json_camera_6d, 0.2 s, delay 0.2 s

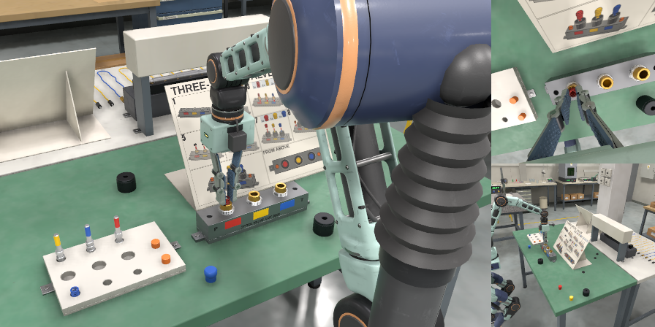R -41 64 1080, -3 86 50, 86 -24 46, 14. Base. Camera 695, 2 -86 -50
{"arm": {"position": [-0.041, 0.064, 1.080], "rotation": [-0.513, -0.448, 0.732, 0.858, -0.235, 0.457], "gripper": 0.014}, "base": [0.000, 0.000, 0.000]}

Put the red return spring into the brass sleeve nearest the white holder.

{"arm": {"position": [-0.042, 0.067, 1.082], "rotation": [-0.513, -0.449, 0.732, 0.858, -0.235, 0.457], "gripper": 0.000}, "base": [0.000, 0.000, 0.000]}
